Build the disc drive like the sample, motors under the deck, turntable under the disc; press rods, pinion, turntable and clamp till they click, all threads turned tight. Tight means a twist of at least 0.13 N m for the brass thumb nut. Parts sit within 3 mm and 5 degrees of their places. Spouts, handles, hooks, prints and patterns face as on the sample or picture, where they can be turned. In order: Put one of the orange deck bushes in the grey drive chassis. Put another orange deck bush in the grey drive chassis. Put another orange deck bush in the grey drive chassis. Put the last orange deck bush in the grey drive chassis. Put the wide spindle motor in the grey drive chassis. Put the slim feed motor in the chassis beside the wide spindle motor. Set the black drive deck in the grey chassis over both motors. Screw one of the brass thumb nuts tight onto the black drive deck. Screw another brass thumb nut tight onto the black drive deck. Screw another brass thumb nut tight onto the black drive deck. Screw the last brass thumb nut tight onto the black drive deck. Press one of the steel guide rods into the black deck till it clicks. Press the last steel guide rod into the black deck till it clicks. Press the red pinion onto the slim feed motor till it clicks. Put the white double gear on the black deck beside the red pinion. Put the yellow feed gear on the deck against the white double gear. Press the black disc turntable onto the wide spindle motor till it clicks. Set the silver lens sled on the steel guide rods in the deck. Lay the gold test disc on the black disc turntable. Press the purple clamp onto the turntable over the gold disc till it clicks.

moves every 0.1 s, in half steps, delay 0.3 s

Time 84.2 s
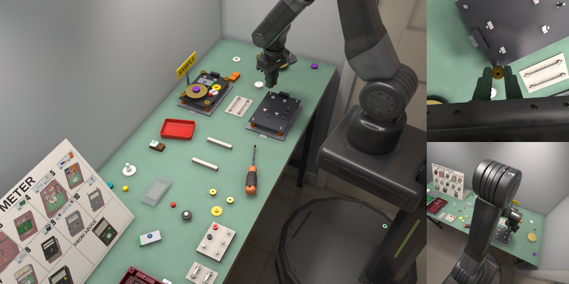C547 R544722515500600500422500437017e563581479

R500512500
R500508500
R502508499
hold
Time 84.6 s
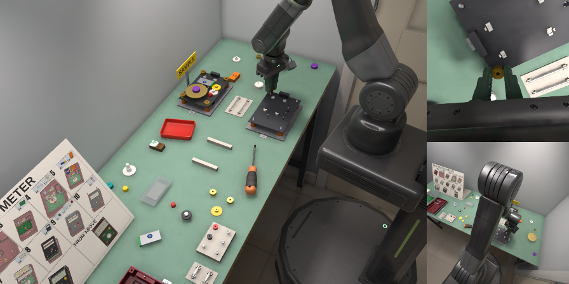C547 R544726515500600500422500438017e560583481

hold
R501502497500546500500
R501502497500592500500
R501500497500608500500
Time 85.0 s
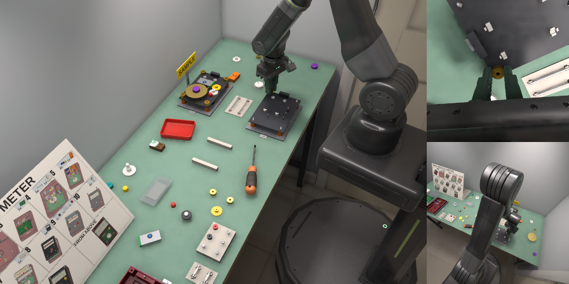C547 R544728515500600500422500438017e560584482

R501500497500610500500
R501500497500610500500
R501502497500610500500
R502500499500610500500
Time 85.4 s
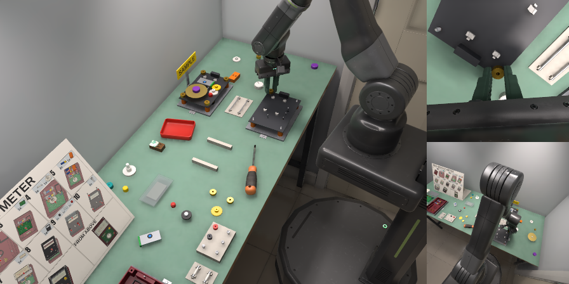C547 R544728515500600500400500497017e560584482

R502500499500610500500
R501500497500610500500
R501500497500610500500
R501500497500608500500
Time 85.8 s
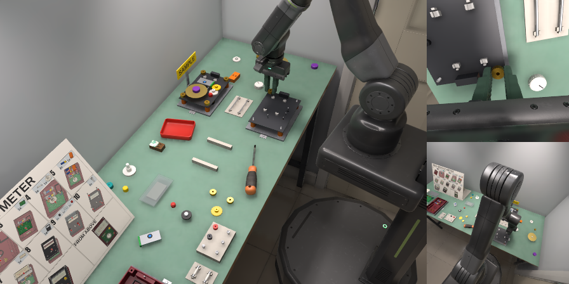C547 R543728515500600500431500572017e560584482

R501500497500608500500
R501500497500610500500
R501500497500610500500
R501500497500610500500
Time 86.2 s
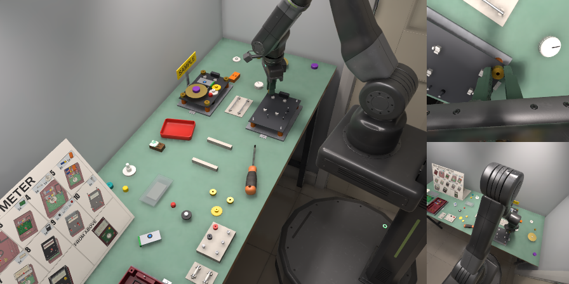C547 R543728515500600500506500600017e560584482

R501500497500610500500
R501500497500610500500
R501500497500610500500
R501500497500610500500
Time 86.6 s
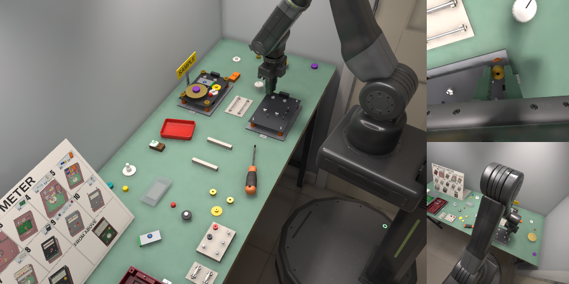C547 R543728515500600500578500562017e560584482

R501500497500610500500
R501500497500608500500
R501500497500608500500
R501500497500610500500
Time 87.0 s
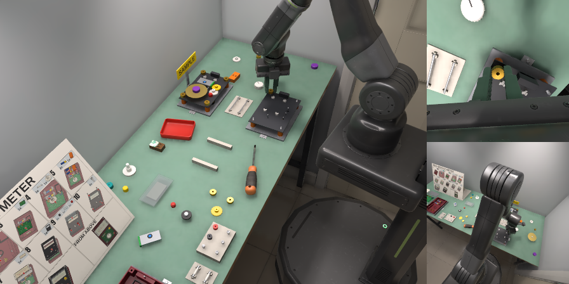C547 R544728515500600500599500484017e560584482

R501500497500610500500
R501500497500610500500
R501500497500610500500
R501500497501610502500
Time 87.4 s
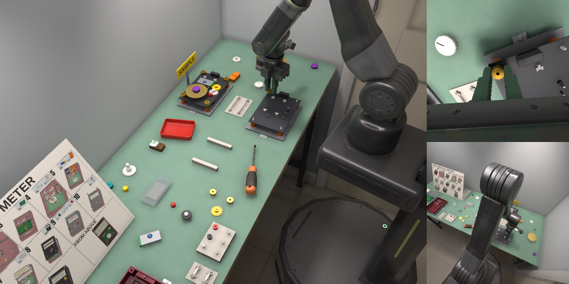C547 R544728515500600500555500416017e560584482

R501500497501602502500
R501500497500562500500
R501500497500522500500
hold
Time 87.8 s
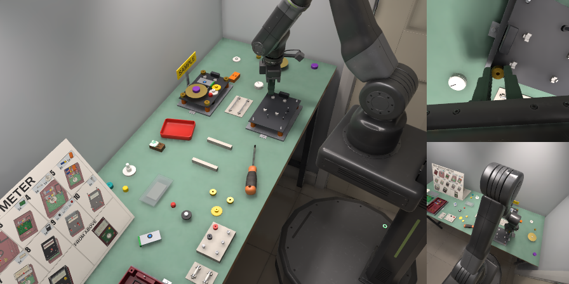C547 R544728515500600500475500403017e560584482

hold
R501500497500494500510
R501500497500482500506
R501500497500446500500
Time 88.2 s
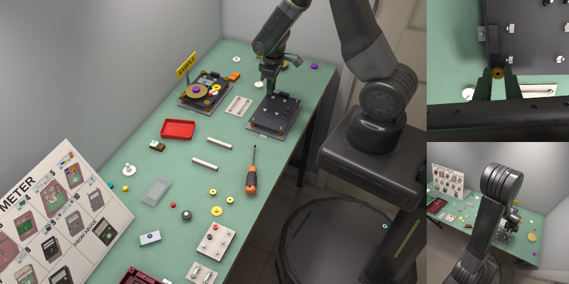C547 R544728515500600500458500409017e560584482

R501500497500408500500
R501500497500392500500
R500498500500390500500
R500498500500390500500
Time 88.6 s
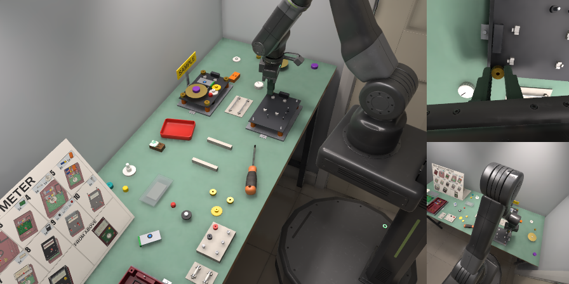C547 R544728515500600500485500401027e560584482

R502498499500392500500
R502500499500392500500
R502500499500390500500
R502498499500390500500
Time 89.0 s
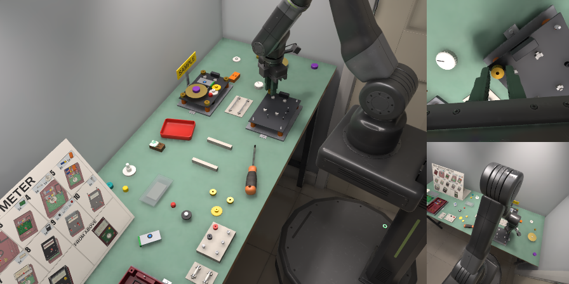C547 R543728515500600500563500423023e560584482

R502498499500392500500
R502498499500392500500
R501500497500390500500
R501500497500390500500
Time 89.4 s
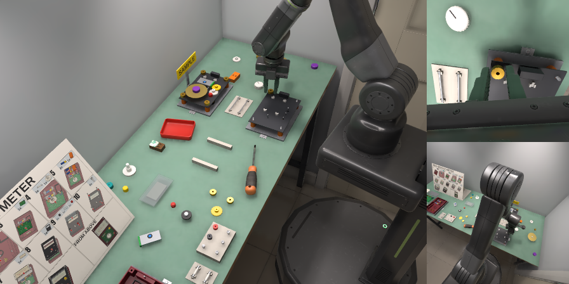C547 R544728515500600500600500494023e560584482

R502500499500390500500
R502498499500392500500
R502498499500392500500
R502498499500390500500
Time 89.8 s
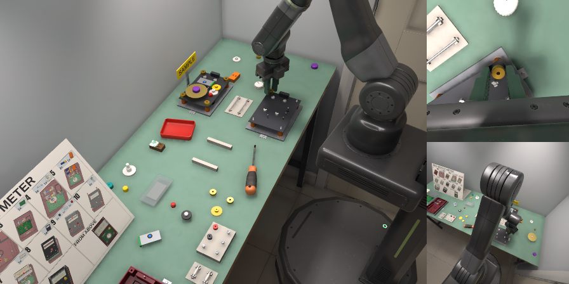C547 R543728515500600500572500570023e560584482

R502498499500390500500
R500500500501390502500
R500500500501392502500
R502498499502392499500
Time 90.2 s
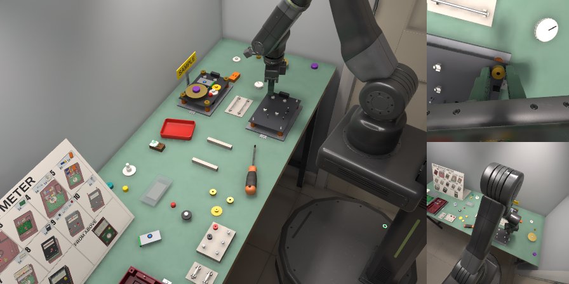C547 R544728515500600499497501600023e560584482

R501498497502390499500
R501498497500390500500
R502500499500392500500
R502500499500392500500
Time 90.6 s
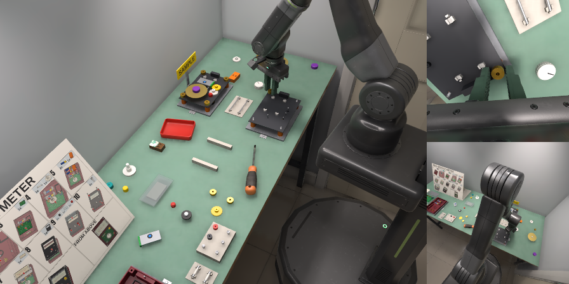C547 R543728515500600500424500565023e559584482

R502498499500390500500
R502498499500390500500
R502498499500400500489
R501500497500442500500
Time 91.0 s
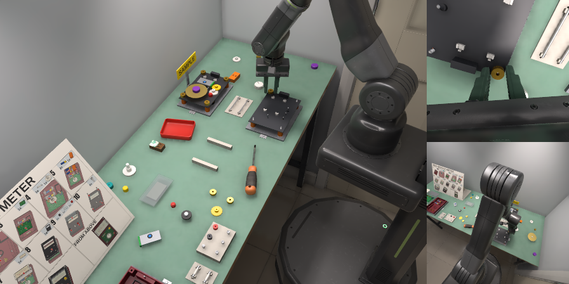C547 R543728515500600500401500488023e559584482

R501500497500494500500
R502498499500550500500
R502498499501590502500
R500498500501608502500
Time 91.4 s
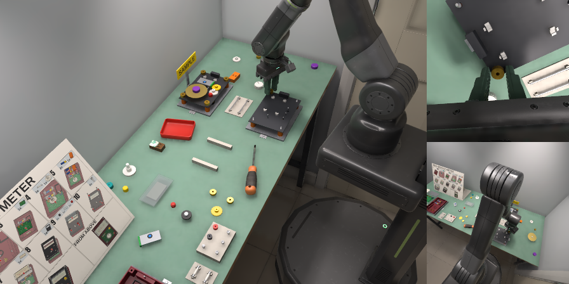C547 R543728515500600500422500437023e559584482

R500498500500610500500
R502498499500608500493
R502498499500608500504
R502498499500610500500
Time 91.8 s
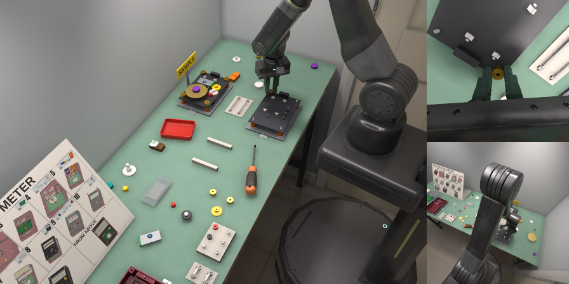C547 R544728515500600500400500499018e559584482

R502498499500610500500
R502498499500610500500
R502498499500610500500
R504498498500608500500
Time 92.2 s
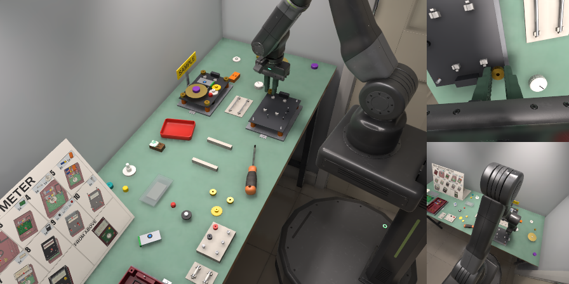C547 R543728515500600500431500573018e559584482

R504498498500608500500
R504498498500610500500
R503498496500610500500
R503498496500608500500
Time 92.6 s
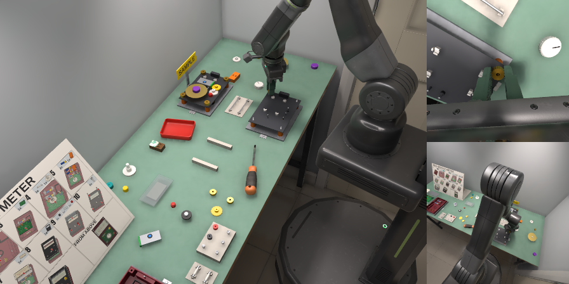C547 R543728515500600500507500600018e559584482

R503498496500608500500
R503498496500610500500
R503498496498610501500
R503498496498608501500
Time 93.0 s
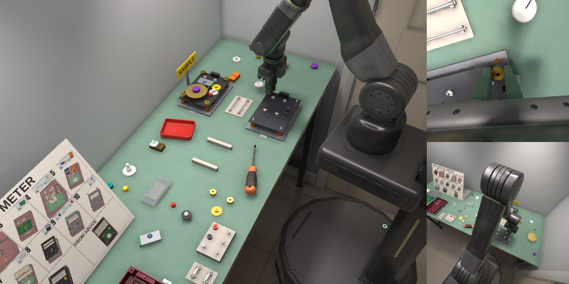C547 R543728515500600500578500562018e559584482

R502498495498608501500
R500498496500610500500
R500498496500610500500
R500498496498608501500
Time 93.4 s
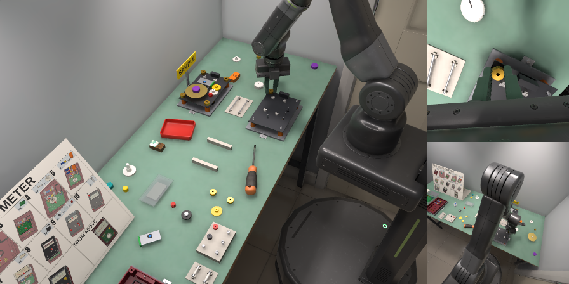C547 R544728515500600500599500484018e560584482

R500498496498608501500
R500498496500610500500
R501498497500610500500
R499498498498608501500
